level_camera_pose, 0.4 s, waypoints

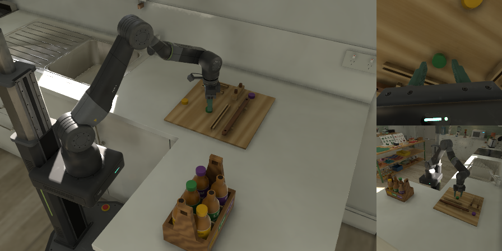R 95 976 1274, 1 100 0, -2 0 100, 52. Camera 1924, 0 65 76, 100 0 0
R524744569501600500498500600052

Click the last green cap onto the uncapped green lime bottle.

R524750568
